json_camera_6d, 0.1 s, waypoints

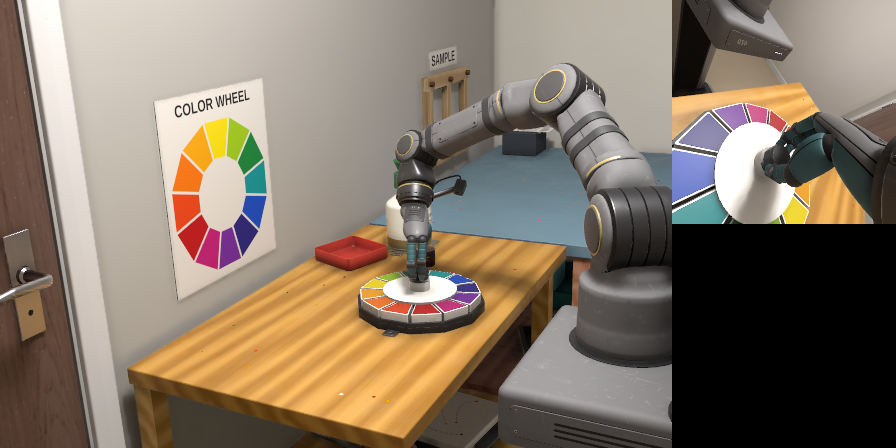R 146 80 1378, 6 95 30, -23 30 -93, 23, tips 13 21 104, 18 57 105, 4 57 104. Base. Camera 552, -6 -96 -29
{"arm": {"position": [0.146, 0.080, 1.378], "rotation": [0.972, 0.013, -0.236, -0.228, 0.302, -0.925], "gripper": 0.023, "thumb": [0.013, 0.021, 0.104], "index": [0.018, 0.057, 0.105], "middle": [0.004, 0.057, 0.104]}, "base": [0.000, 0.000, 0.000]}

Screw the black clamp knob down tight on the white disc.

{"arm": {"position": [0.145, 0.080, 1.377], "rotation": [0.634, 0.185, -0.751, -0.771, 0.225, -0.595], "gripper": 0.009, "thumb": [0.016, 0.050, 0.093], "index": [0.017, 0.039, 0.099], "middle": [0.004, 0.048, 0.101]}, "base": [0.000, 0.001, 0.000]}
